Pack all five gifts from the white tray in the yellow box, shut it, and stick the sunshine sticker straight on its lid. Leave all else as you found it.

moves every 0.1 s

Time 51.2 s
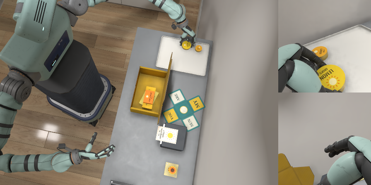C574 R462761274561512578578473444081t513490603i518589604m503590605e344761256 L567816414489584447402500521032t513492605i512432606m505463560e485763474

L499483501m500500497
L498475500i501508499
L498472500m500500497
L499477500
L499489501
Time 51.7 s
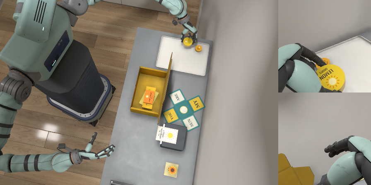C574 R462761274561512578578473444081t513490603i518589604m503590605e344761256 L567806414489584447402500521032t513492604i513432605m505463556e484757476

Lm500500498
hold
L499498500
L493499496m500499498
L482500490
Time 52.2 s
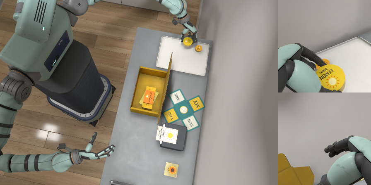C574 R462761274561513578578473444081t513490603i518589604m503590605e344761256 L566805413489584447402500521032t513492604i513432605m505463554e484757476

L471497484e493484511
L462491479
L457486477
L456483475
L458480474
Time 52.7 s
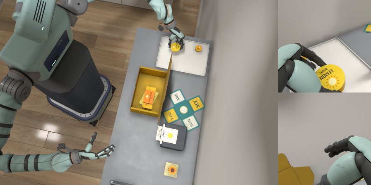C574 R462761274561512578578473444081t513490603i518589604m503590605e344761256 L547801402489584447402501521032t513492604i513432605m505462552e480746483

L459480473
L460480471
L462481469
L464483466
L467486462
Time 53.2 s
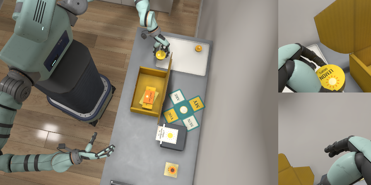C574 R462761274561512578578473444081t513490603i518589604m503590605e344761256 L526791385489584447402500521032t513492604i513432605m505462552e480744482

L472491458
L477498456
L483504454499501500500
L488510453
L491514453e517524453
